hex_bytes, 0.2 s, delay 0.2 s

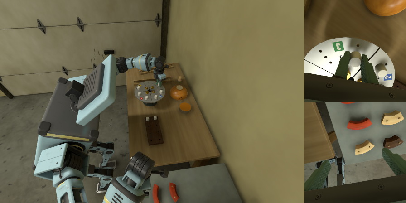R -37 744 184, 1 100 0, 15 0 -99, 110. L 56 815 930, 0 100 0, 51 0 -86, 23. Base. Camera 1769, 0 74 67, 100 0 0

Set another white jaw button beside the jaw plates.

80080080080080080000081880A837800800800FCB800800800
